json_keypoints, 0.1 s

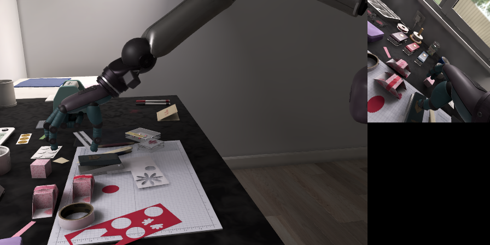R 640 378 77, 12 15 -98, 60 78 19, 66, tips 16 6 125, 24 87 125, 6 88 125, -10 40 66, -21 39 60. Camera 45 819 344, 55 -78 -30, -82 -57 0
{"arm": {"points": [625.1, 360.0, 194.9, 613.9, 344.6, 68.8, 665.4, 411.8, 85.6], "thumb": [15.9, 6.0, 124.8], "index": [23.9, 86.9, 125.4], "middle": [6.2, 87.6, 125.2], "ring": [-9.8, 39.9, 66.4], "little": [-21.4, 38.9, 60.0]}}

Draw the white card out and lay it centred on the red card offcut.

{"arm": {"points": [597.0, 337.3, 196.7, 582.3, 317.5, 71.6, 632.4, 386.4, 84.5], "thumb": [15.8, 5.6, 124.6], "index": [23.9, 87.4, 125.3], "middle": [6.2, 87.1, 125.3], "little": [-21.3, 39.1, 59.3]}}
